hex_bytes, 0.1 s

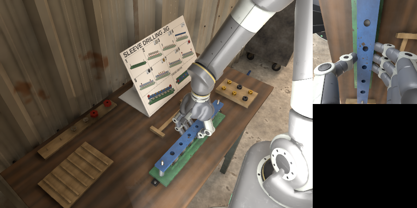R 150 732 575, 0 100 0, -77 0 64, 33, tips 0 -29 175, 30 27 178, 0 27 178, -30 27 178. Base. Camera 816, 1 72 70, 100 -2 0

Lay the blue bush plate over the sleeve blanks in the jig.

8007FD7FB800800800C2A8007AC810800848808800842807800848808800800800
